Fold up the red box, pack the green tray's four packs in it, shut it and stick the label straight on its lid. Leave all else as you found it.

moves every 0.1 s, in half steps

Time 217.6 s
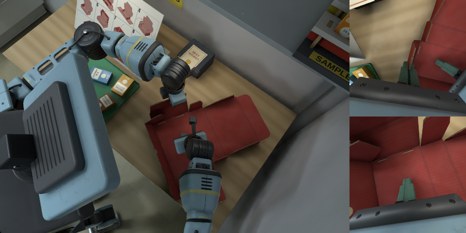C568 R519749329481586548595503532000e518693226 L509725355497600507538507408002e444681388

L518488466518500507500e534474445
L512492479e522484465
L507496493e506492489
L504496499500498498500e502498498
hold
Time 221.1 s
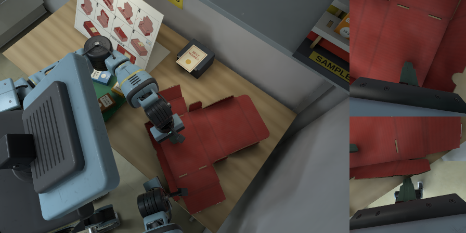C568 R499746277508596526546520413000e509678188 L512747323527595484415516450000e445699389

R566502485500502500500
R571502490500504502500e493504485
R564500502
R555500520500502500500
R549500533500504500500
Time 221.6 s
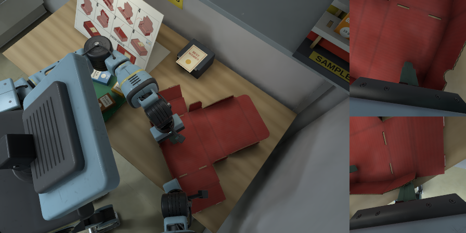C568 R515746277508596526544520412000e508680186 L512747323527595484415516450000e445699389

R537500546499502504500
R526500552497502507500
R509502555498502509500
R492502556498500509500e516490564
R481500550498500509500
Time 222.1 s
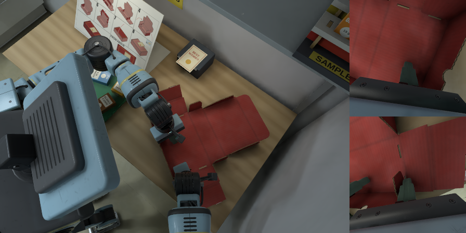C568 R519746290502597524541521411000e513678201 L512747323527595484415516451000e445699389

R471500542498502509500
R467500529498502509500
R465502519496500509500
R469502510496500509500
R476502505498500509500
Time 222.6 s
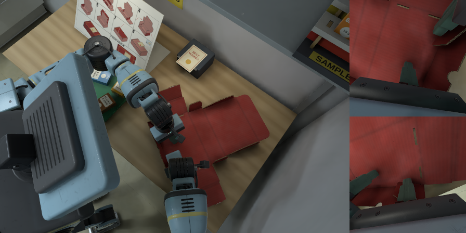C568 R511746297495598520539521410000e515677210 L512747323527595484415516450000e445699389

R486500503499500506500
hold
R500502500
hold
R502502500
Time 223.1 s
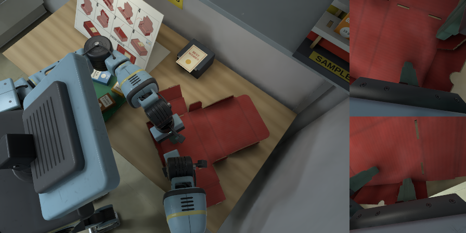C568 R509746298492598520538521410000e515678210 L512747323527595484415516450000e445699389

hold
R523496506505494493500
R560484515512486479500e497492494
R584482512508490480500
R589492497493508497500
